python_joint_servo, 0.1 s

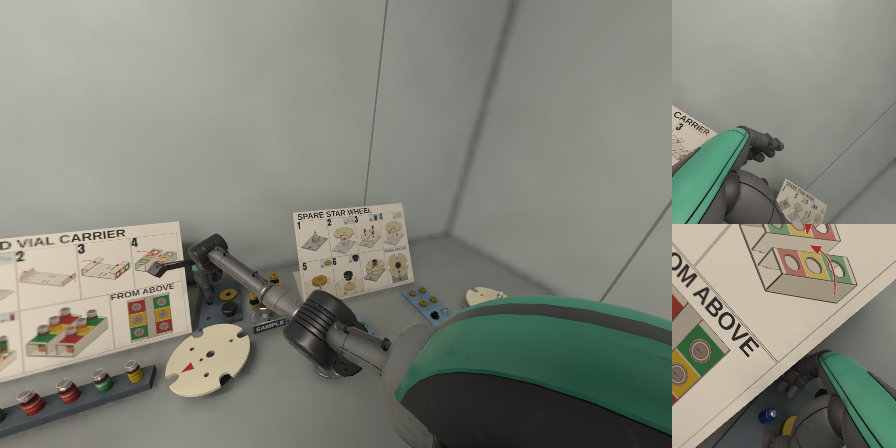R joints 60 8 -24 47 12 -64 21, 717 -189 907, 0 0 -100, 99 -11 0, 41, tips 15 18 124, 23 75 125, 6 75 125, -10 41 66, -21 39 60. L joints 36 24 4 112 99 -66 48, 461 109 1292, -24 -97 1, -95 23 -19, 96, tips 15 12 123, 21 -106 124, 4 -106 125, -13 -107 122, -28 -104 102. Torso joints 297. Base. Head -46 22. Camera 99 -67 1386, 62 -67 -41, -71 -70 5
right.servo_j([1.053, 0.134, -0.427, 0.819, 0.208, -1.115, 0.362])
right.gripper.move(0.041)
right.move_thumb(0.015, 0.018, 0.124)
right.move_index(0.023, 0.075, 0.125)
right.move_middle(0.006, 0.075, 0.125)
right.move_ring(-0.010, 0.041, 0.066)
right.move_little(-0.021, 0.039, 0.060)
left.servo_j([0.625, 0.411, 0.075, 1.963, 1.721, -1.152, 0.832])
left.gripper.move(0.096)
left.move_thumb(0.015, 0.012, 0.123)
left.move_index(0.021, -0.106, 0.124)
left.move_middle(0.004, -0.106, 0.125)
left.move_ring(-0.013, -0.107, 0.122)
left.move_little(-0.028, -0.104, 0.102)
torso.move(0.297)
base.move(0.000, 0.000, 0.000)
head.move(-0.798, 0.377)

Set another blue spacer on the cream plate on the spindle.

right.servo_j([1.050, 0.131, -0.427, 0.804, 0.206, -1.096, 0.362])
right.gripper.move(0.037)
right.move_thumb(0.015, 0.022, 0.124)
right.move_index(0.023, 0.071, 0.125)
right.move_middle(0.006, 0.071, 0.125)
right.move_ring(-0.010, 0.041, 0.065)
